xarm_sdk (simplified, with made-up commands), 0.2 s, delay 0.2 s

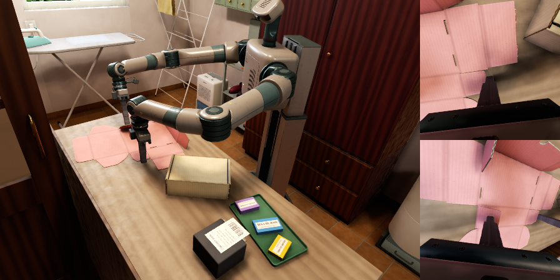R 746 -13 45, -10 37 -92, -24 89 39, 0. L 674 262 12, 0 0 -100, -25 97 0, 0. Base. Camera 636 1254 767, -21 -81 -55, -98 21 6
right.set_servo_cartesian([746.1, -13.5, 45.5, 157.2, -0.2, -165.1])
right.set_gripper_position(0)
left.set_servo_cartesian([673.6, 262.2, 12.0, 179.9, 0.0, -165.4])
left.set_gripper_position(0)
base.move(0.0, 0.0, 0.0)

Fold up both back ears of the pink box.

right.set_servo_cartesian([740.8, 5.6, 7.3, 158.0, 0.1, -165.2])
right.set_gripper_position(1)
left.set_servo_cartesian([675.1, 256.7, 11.2, 180.1, 0.0, -165.4])
base.move(0.1, -0.1, 0.0)
